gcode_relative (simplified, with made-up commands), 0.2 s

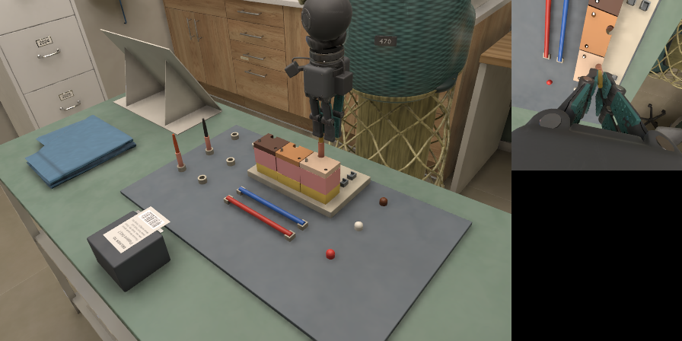R 647 -19 191, -1 1 -100, -96 29 1, 9. Base. Camera 1342 215 618, -70 -42 -58, -45 89 -10

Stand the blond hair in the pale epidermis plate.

G91 G1 X0.2 Y-0.1 Z-18.9 A0.0 B0.0 C0.0 S0.0
